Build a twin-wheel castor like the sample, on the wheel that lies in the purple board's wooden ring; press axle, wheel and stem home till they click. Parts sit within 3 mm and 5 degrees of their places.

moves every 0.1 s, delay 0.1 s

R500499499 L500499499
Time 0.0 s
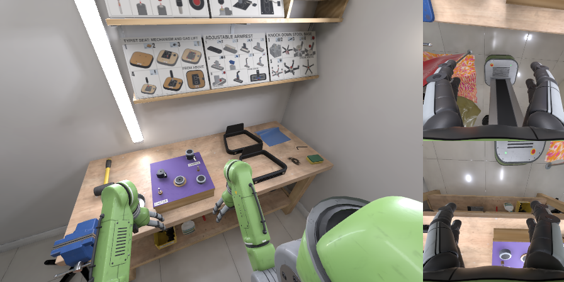C539 R522666336500600500408500460126t518426647i518574647m482574647r482426647e540631266 L433666313500600500592500540126t518574647i518426647m482426647r482574647e447622240

B504500500
B513500500
B526500500
B538500500
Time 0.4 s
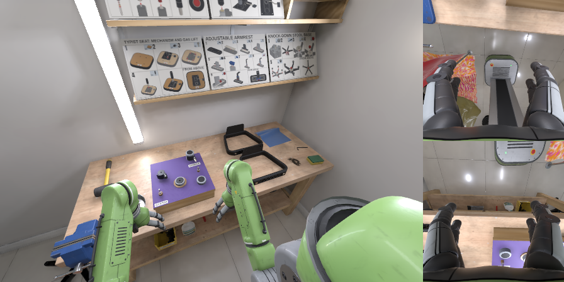C539 R522666337500600500408500460126t518426647i518574647m482574647r482426647e539631267 L433665314500600500592500540126t518574647i518426647m482426647r482574647e447622241

B547500500
B551500500
B552500500
B549500500
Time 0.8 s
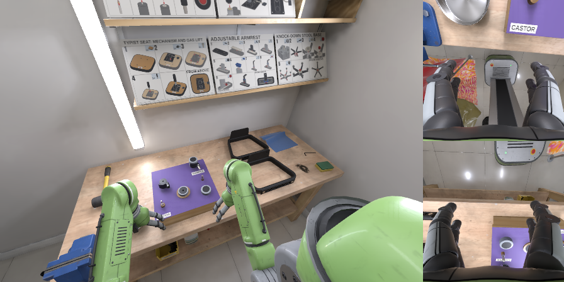C539 R522666336500600500408500460126t518426647i518574647m482574647r482426647e541631263 L433666313500600500592500540126t518574647i518426647m482426647r482574647e448621237

B542500500
R502498495 L502498495 B531500500
B518500500
hold
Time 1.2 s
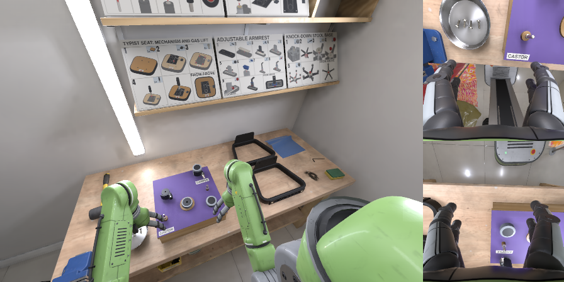C540 R523666335500600499408500460126t518426647i518574647m482574647r482426647e541631263 L434666312500600500592500540126t518574647i518426647m482426647r482574647e448621237

hold
hold
hold
hold
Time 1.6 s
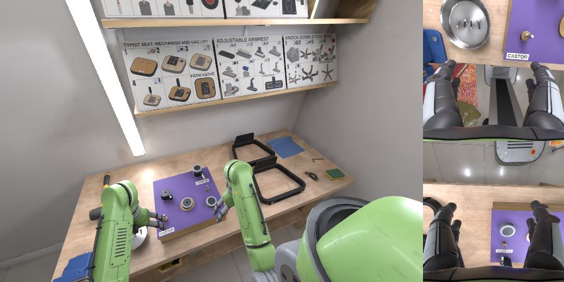C539 R522666336500600500408500460126t518426647i518574647m482574647r482426647e539631267 L433665314500600500592500540126t518574647i518426647m482426647r482574647e447622240

hold
hold
hold
hold
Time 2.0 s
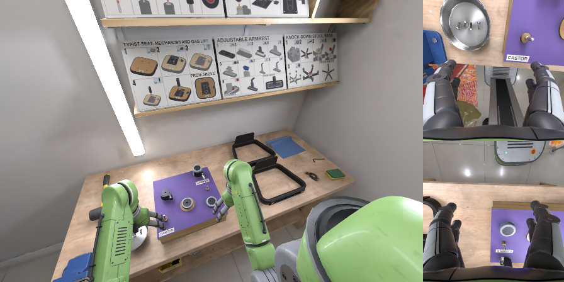C539 R523666336500600500408500460126t518426647i518574647m482574647r482426647e540631265 L434666313500600500592500540126t518574647i518426647m482426647r482574647e447621239

hold
hold
hold
hold
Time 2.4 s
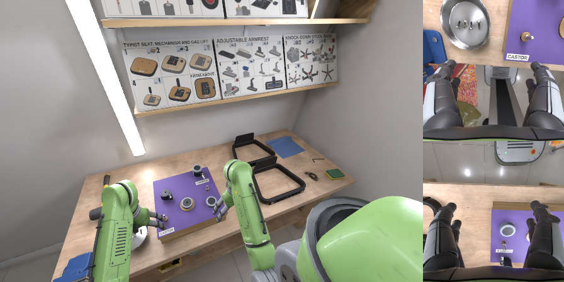C539 R522666336500600500408500460126t518426647i518574647m482574647r482426647e540631266 L433666314500600500592500540126t518574647i518426647m482426647r482574647e447622240

hold
hold
hold
hold
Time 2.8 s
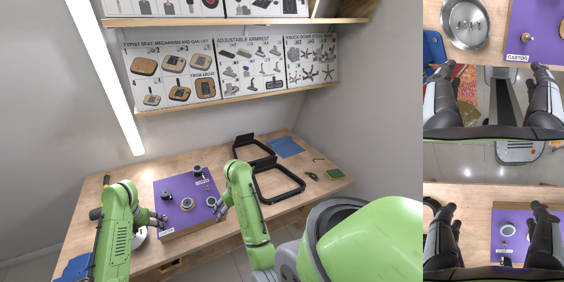C539 R522666336500600500408500460126t518426647i518574647m482574647r482426647e540631266 L433666313500600500592500540126t518574647i518426647m482426647r482574647e447621240

hold
R491500500500498500500t500502500i500498500m500498500r500502500 L494498497
R479501500500497500500t500508500i500492500m500492500r500508500e497498506 L486496494
R463501500500494500500t500512500i500488500m500488500r500512500e494495508 L474492488e495500496
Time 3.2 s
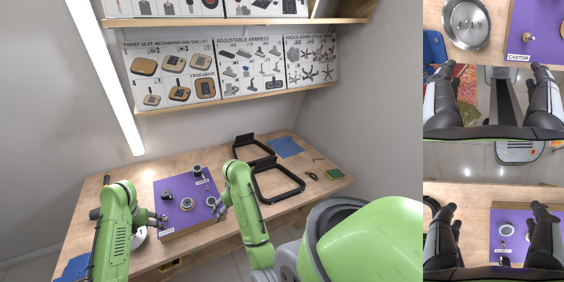C539 R520666336500600500409500459126t518428647i518572647m482572647r482428647e539631267 L432665313500600500592500540126t518574647i518426647m482426647r482574647e447621240

R451502499500492500500t500511500i500489500m500489500r500511500e491492511 L465489483e497503498
R444502499501491500500t500508499i500490499m500490499r500511499 L459487480
R441502499501490501500t500506500i500489500m500489500r500511500 L456486480
R441502500501490501500t500505500i500489500m500489500r500511500 L456486480
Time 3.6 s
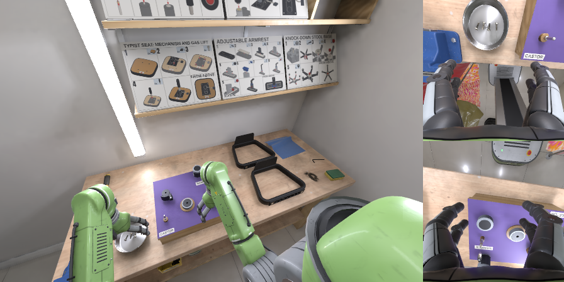C539 R500668336501600500414501449100t518441647i518558647m482558647r482443647e536629271 L418662306501600501592499540126t518574647i518426647m482426647r482574647e445622238

R441502500500490501500t500506500i500488500m500488500r500512499 L460487482
R441502500500490501500t500507500i500489496m500489496r500511496 L470490486e492496502
R441501500500490502500t500508500i500489491m500489491r500512490e482502513 L481493491e494500503
R442501500501490502500t500508500i500487485m500487485r500513485e469485516 L491496495e497502502
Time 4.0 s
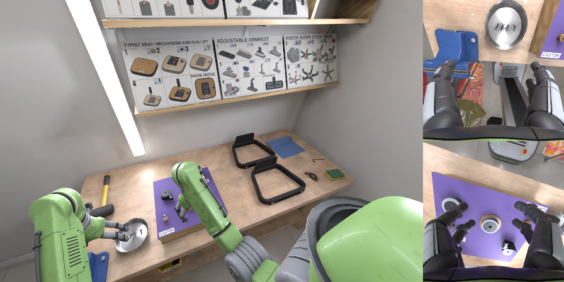C539 R476668336501600500422501437078t518449647i518543645m482543645r482458644e525629280 L403656300501600500592499540126t518574647i518426647m482426647r482574647e441617237

R442500500501491501500t500509496i500488488m500488488r500511488 Le499499501
R443502500501491501500t500509492i500489492m500489492r500511493
R445503500500491501500t500509489i500490497m500490497r500510498
R457500500500493502500t500512487i500494499m500494499
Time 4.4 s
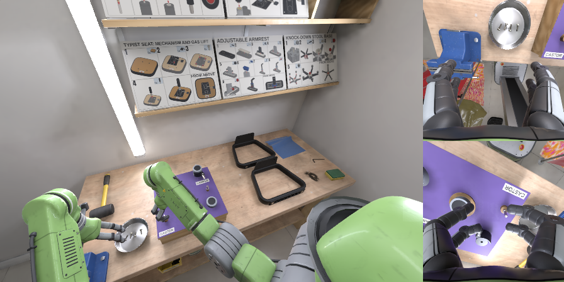C539 R452670336501600500431501428051t518461641i518528631m482528631r482472631e511624287 L402656299500600500592500540126t518574647i518426647m482426647r482574647e441618237

R471500500501495502500t500510492i500495500m500495500r500505500
R487500500t500508495i500495500m500495500r500504500
Rt500506499r500503500
Rt500505500 L502499499
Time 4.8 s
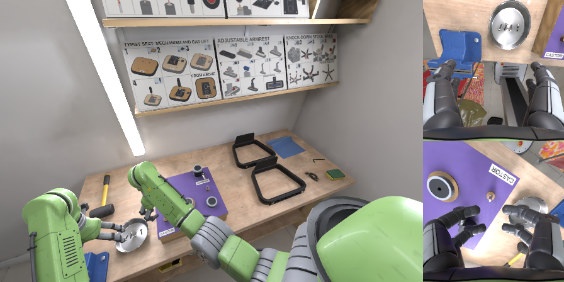C539 R442670336501600500435501424032t518473631i518521631m482521631r482479631e503622290 L402656299500600500592500540126t518574647i518426647m482426647r482574647e441618237

Rt500507500
Rt500503499i500497499m500497499r500503499
Rt500507497i500489495m500489495r500511495
Rt500499500i500499500m500499500r500501500
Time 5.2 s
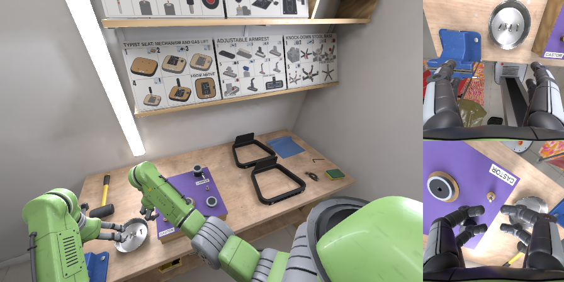C539 R442670337500600501435500424023t518479630i518518630m482518630r482482630e502622290 L402656299500600500592500540126t518574647i518426647m482426647r482574647e441618237

Rt500501501i500503501m500503501r500497501
R502499499
hold
Ri500501501m500501501
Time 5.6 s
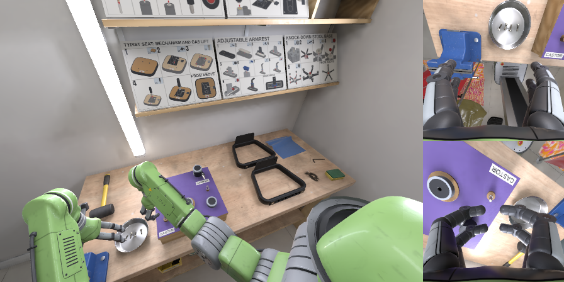C539 R442670337500600501435500424022t518481631i518518630m482518630r482482630e503622290 L402656299500600500592500540126t518574647i518426647m482426647r482574647e441618237

hold
R502504500
R503511502499499500500
R503520503
R503526503
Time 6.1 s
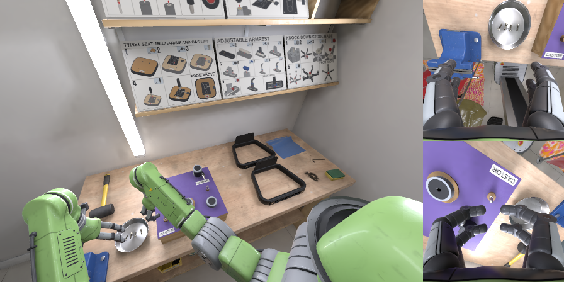C539 R442672337500600500436500423022t518481631i518519631m482519631r482481630e503623290 L402656299500600500592500540126t518574647i518426647m482426647r482574647e441618237

R503528501
R502523501
R501515500
hold
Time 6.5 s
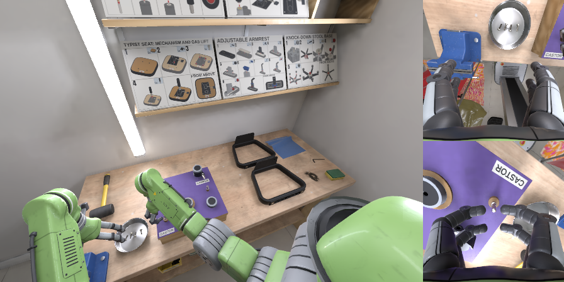C539 R443683338500600499436500423022t518481631i518519631m482519631r482481630e503627291 L402656299500600500592500540126t518574647i518426647m482426647r482574647e441618237

hold
R502499499
hold
Rt500505500i500495500m500495500r500504500
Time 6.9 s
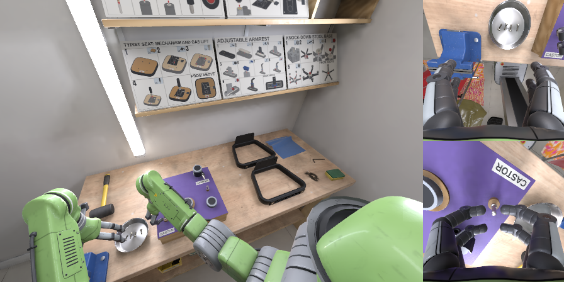C539 R443685338500600500436500423022t518481631i518519631m482519631r482481630e504628290 L402656299500600500592500540126t518574647i518426647m482426647r482574647e441618237

hold
Rt500505500i500495500m500495500r500504500
Rt500503500i500495500m500495500r500504500
Rt500503500i500495500m500495500r500504500
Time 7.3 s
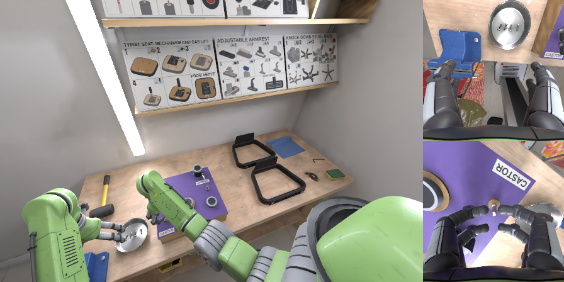C539 R443685338500600500436500423013t518486630i518515631m482515631r482484630e504628290 L402656299500600500592500540126t518574647i518426647m482426647r482574647e441618237

Rt500503500i500495500m500495500r500504501
Rt500503500i500495500m500495500r500504501
Rt500504500i500495500m500495500r500505500
Rt500499500i500500499m500495500r500505500
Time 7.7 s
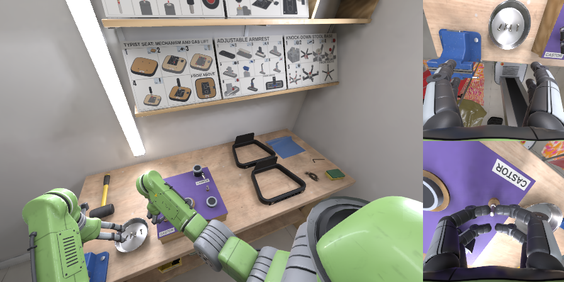C539 R443685338500600500436500423005t518489631i518510631m482510631r482488631e504628290 L402656299500600500592500540126t518574647i518426647m482426647r482574647e441618237

Rr500506500
Rt500504497i500492495m500494496r500505496
Rt500513492i500481488m500484487r500515488
Rt500518487i500473480m500476478r500523479
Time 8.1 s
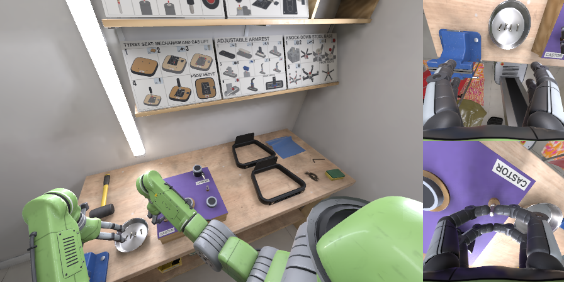C539 R443685338500600500436500423004t518489631i518509630m482506631r482493631e504628290 L402656299500600500592500540126t518574647i518426647m482426647r482574647e441618237

Rt500518486i500472477m500475478r500525479
R502495500t500518487i500471476
R502488500m500475480
R504478503500499500500
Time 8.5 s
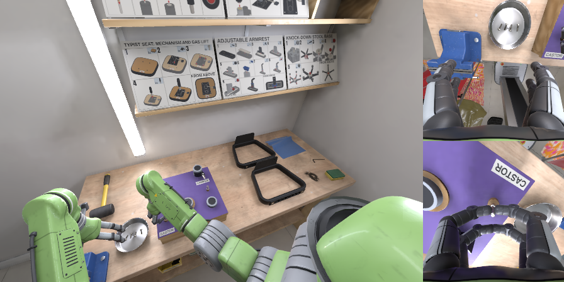C539 R443684338500600500436500423002t518491630i518509631m482504629r482494628e504628290 L402656299500600500592500540126t518574647i518426647m482426647r482574647e441618237

R510468507500496500500i500470475
R521470515500491500500
R535482525500485499500
R545494533500481499500
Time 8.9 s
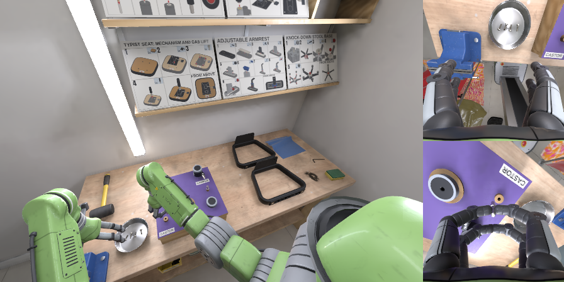C539 R447674341499600500441500419001t518491630i518509631m482504629r482494629e505624292 L402656299500600500592500540126t518574647i518426647m482426647r482574647e441618237

R549500536500480499500
R539507529500484500500e516496510 Le499501501
R522514516500491500500
R508515505
